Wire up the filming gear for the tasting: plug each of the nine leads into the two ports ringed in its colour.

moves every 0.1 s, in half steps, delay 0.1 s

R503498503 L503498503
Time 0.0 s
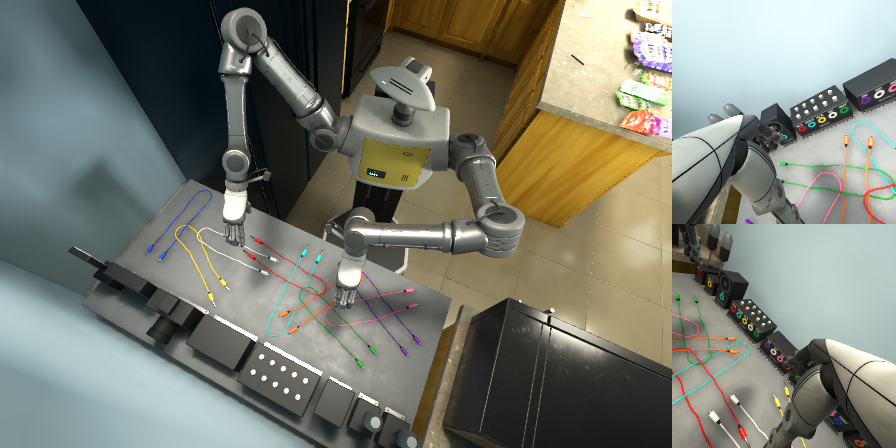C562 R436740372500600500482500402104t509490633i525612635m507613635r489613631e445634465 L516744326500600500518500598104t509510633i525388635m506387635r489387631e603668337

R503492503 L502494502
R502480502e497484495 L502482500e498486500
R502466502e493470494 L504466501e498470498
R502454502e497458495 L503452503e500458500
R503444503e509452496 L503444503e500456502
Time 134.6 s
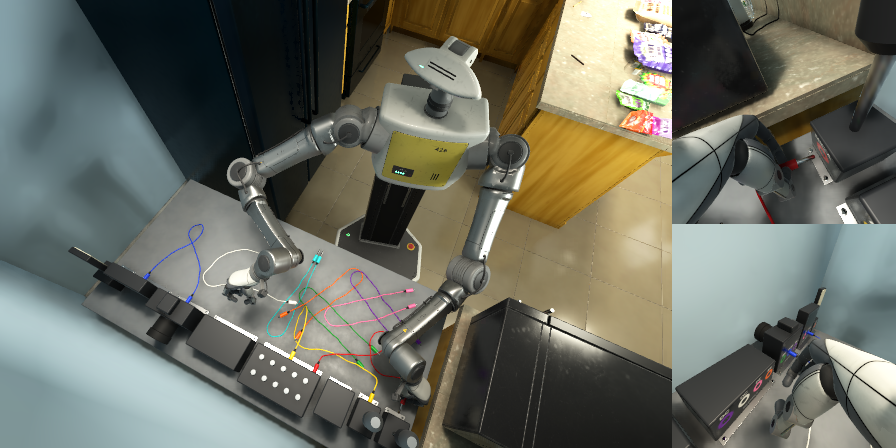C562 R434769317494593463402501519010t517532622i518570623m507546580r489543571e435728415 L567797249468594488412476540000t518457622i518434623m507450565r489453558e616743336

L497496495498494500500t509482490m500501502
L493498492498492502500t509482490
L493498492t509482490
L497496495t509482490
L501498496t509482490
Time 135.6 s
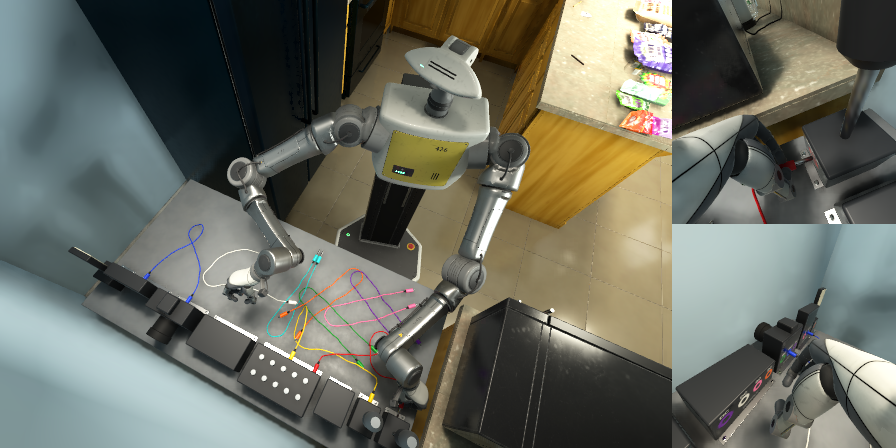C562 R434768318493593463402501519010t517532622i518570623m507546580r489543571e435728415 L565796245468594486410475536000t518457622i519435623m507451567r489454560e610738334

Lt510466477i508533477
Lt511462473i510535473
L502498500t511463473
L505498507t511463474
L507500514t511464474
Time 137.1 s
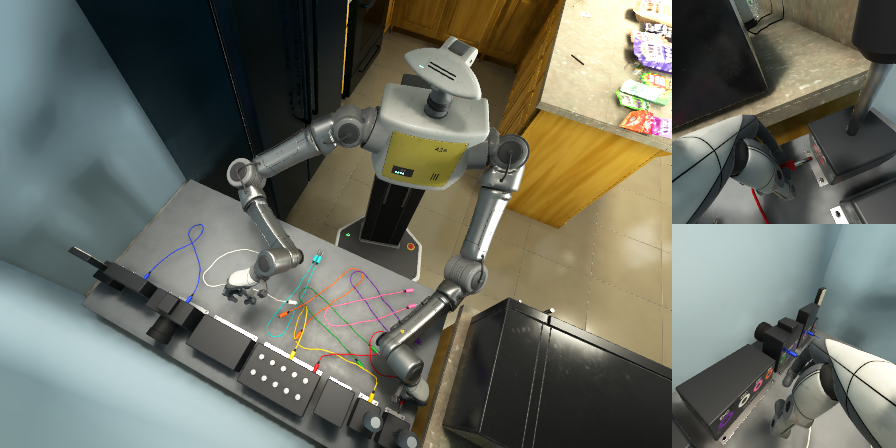C562 R434769318494593463402501519010t517532622i518570623m507546580r489543571e435728415 L565797247467593482411475537000t518457622i518435623m507451567r489453559e615743336

L501500494t510482490r500501501
L501498496t510482490
L499498496t510482490
L497498493t510480489i504520490
L496498489t510476486i505523486
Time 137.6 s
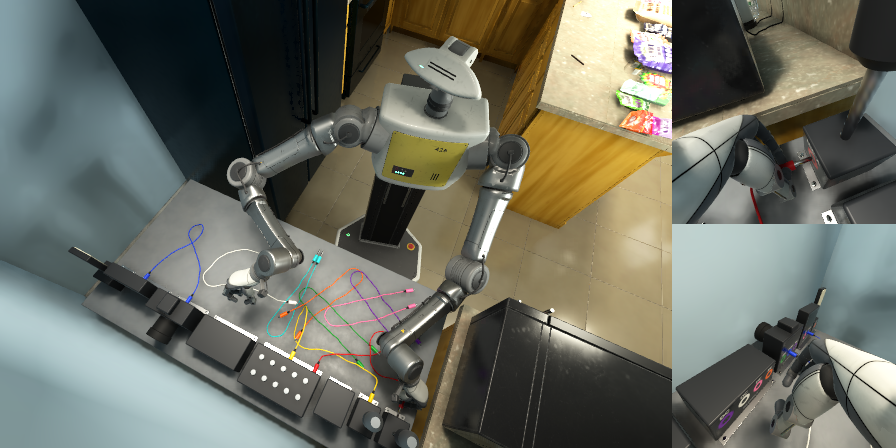C562 R434769318494593463402501519010t517532622i518570623m507546580r489543571e435728415 L565797245466592479411475538000t518457622i518435623m507451567r489454560e614742336

Lt510472483i506527483
Lt510469480i507530480
L498496498t511465477i509532477
Lt511462473i510535473
Lt511463473
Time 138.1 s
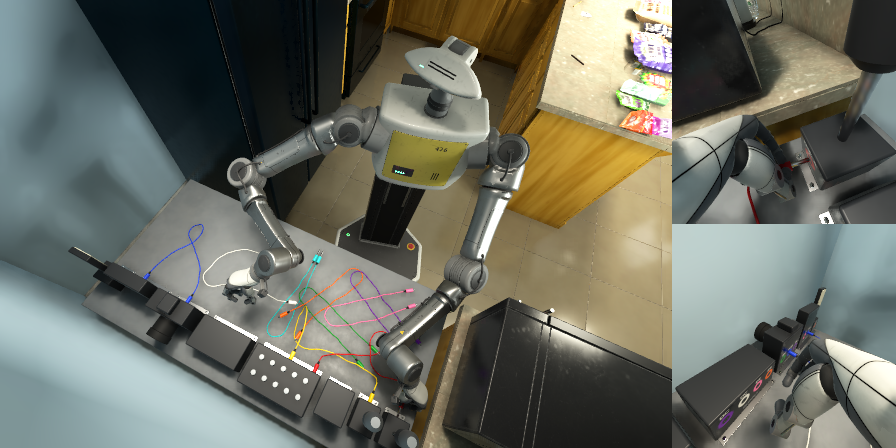C562 R434769318494593463402501519010t517532622i518570623m507546580r489543571e435728415 L564797244466592479411475538000t518457622i519435623m507451567r489454560e613741335

L502498502t511463473
L506498510t511464474
L509498514t511464474
L510496519t510467477i509534477
L509496514t510471481i507531481m500499498r500499498
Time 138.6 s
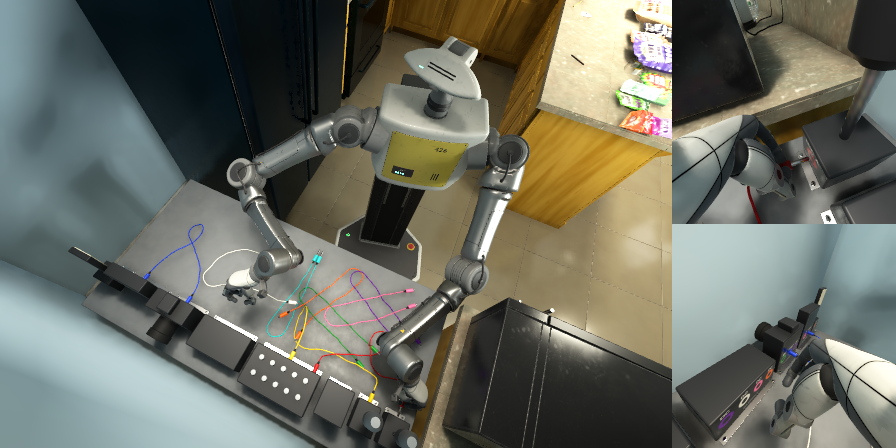C562 R434769317494593463402501519010t517532622i518570623m507546580r489543571e435728415 L565797246466592479411475538000t519456622i518434623m507451567r489454560e615743336

Lt510476485i506526485
L502498502t509481489i504522489
R502498500 Lt509483490i503519491
L501498504t509483490m500501501r500500501
L504494528489502493500t510483490m500501502
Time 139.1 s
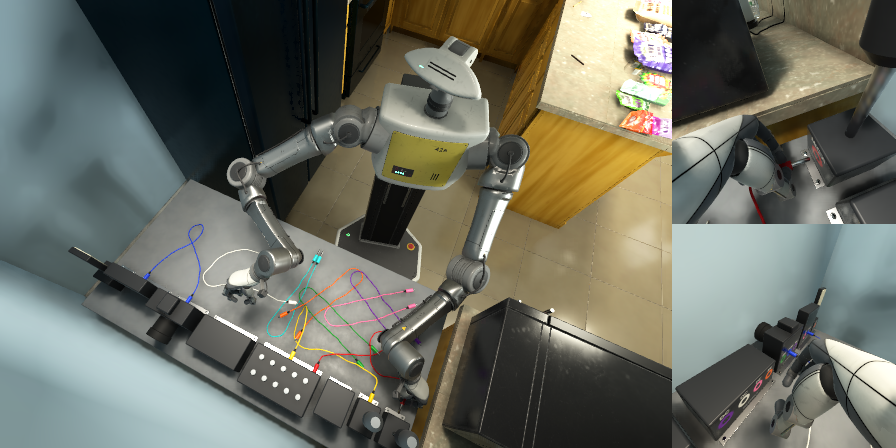C562 R434769317494593463402501519010t517532622i518570623m507546580r489543571e435728415 L565797247466592479411475538000t518457622i518434623m507450565r489453558e616744337

L507490559474502486500t510482491
L506508565467502482500t510479488i505521489
L503534552467502482500t510474485i506525486e520540539
L501546533476502487500t510471482i507528482
L501544515487502493500t510474485i506525485
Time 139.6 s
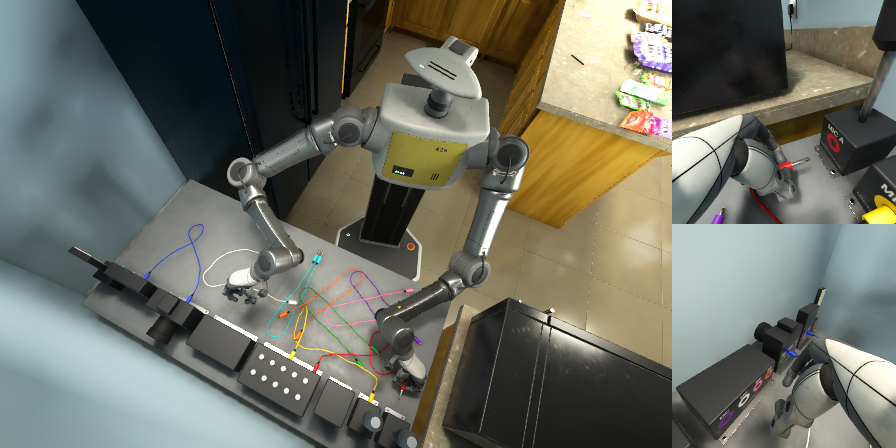C562 R434768318494593463402501519010t517532622i518570623m507546580r489543571e435728415 L567799258476588460410495543000t518457622i518435623m507451567r489453559e623755346

L503536507t510479488i505521489m500500499
L503526505t509482490i503518491
L502512502t510482490
L502502502t510482491m500500501
Lt510478488i505521489
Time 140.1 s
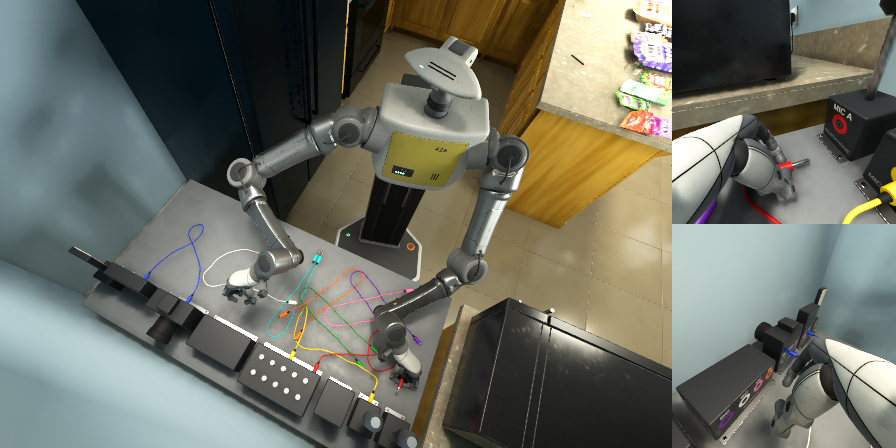C562 R434768318494593463402501519010t517532622i518570623m507546580r489543571e435728415 L567807260478587455410500544000t518457622i518435623m507451566r489453559e623757349

Lt510474485i506525485
Lt509474485
Lt504488495i502512495
L502500502498500502500t500501500i500500501
Li500499500
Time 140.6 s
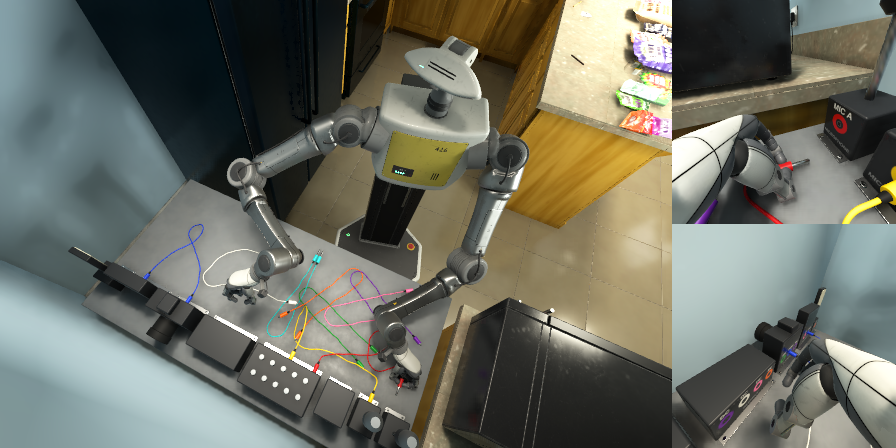C562 R434769318494593463402501519010t517532622i518570623m507546580r489543571e435728415 L567807260478587455410500544000t518457622i519435623m507451567r489453559e623757349

Lt500501500
Lt500501500i500499500
Lt500502500i500499500
Lt499507500i499495500m500501502r500501502
Lt498511500i499494500m500501506r500503506
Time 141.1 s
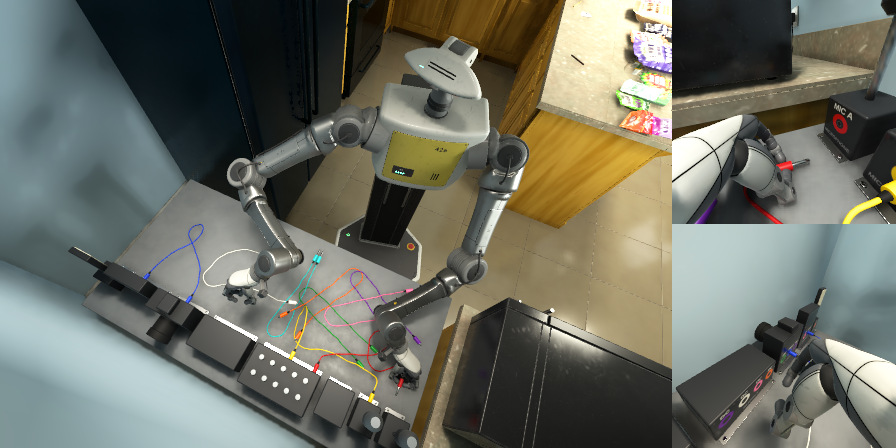C562 R434769317494593463402501519010t517532622i518570623m507546580r489543571e435728415 L567808260478586455410500544002t518460622i518432624m507451567r489453559e623758349

L505476505t499509500m500501506r500503507
L508448510500498500500t500504500i500499500m500500507r500503507
L513442523i500502500m500500506r500501506e519498496
L520454539t500499500i500503500m500500506e530506505
L523468546i500503500r500500503e532514513
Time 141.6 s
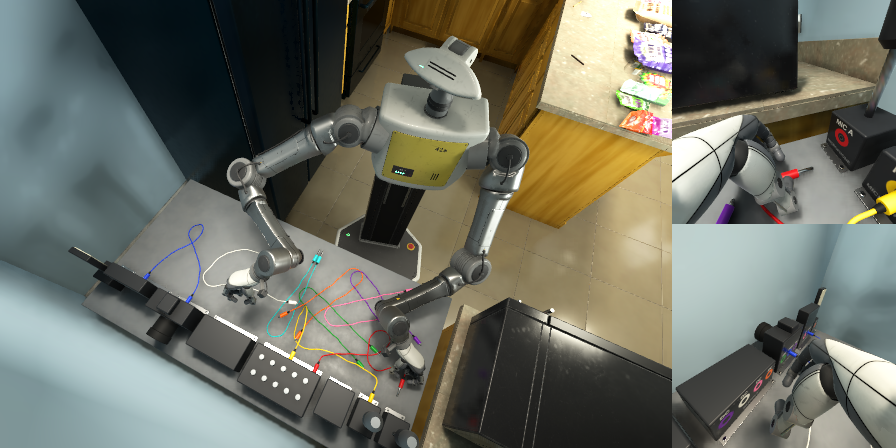C562 R434769317494593463402501519010t517532622i518570623m507546580r489543571e435728415 L568798263478586454410500543013t516469622i518428623m507453577r489457569e626758349

L523480542
L516490530i500502500
hold
hold
hold
